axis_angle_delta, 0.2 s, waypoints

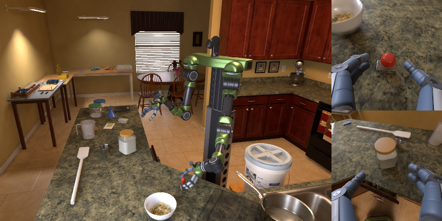R 554 -231 1164, 77 -1 -64, -1 -100 0, 95, tips 0 -56 145, 12 55 147, -12 56 146. L 704 394 977, 65 -37 -67, -49 -87 1, 75, tips 0 47 145, 12 -46 147, -12 -45 147. Base. Camera 1510 1213 1859, -59 -73 -35, -78 62 1

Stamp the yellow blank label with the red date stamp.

right position: 0.0 0.0 0.0; rotation: 0.99 -0.12 -0.07 0.1; thumb: 0.0 0.0 0.0; index: 0.0 0.0 0.0; middle: 0.0 0.0 0.0
left position: 0.0 0.0 -2.1; rotation: 0.74 0.29 0.60 0.2; gripper: 7.6; thumb: 0.0 0.0 0.0; index: 0.0 0.0 0.0; middle: 0.0 0.0 0.0
base: 0.0 0.0 0.0
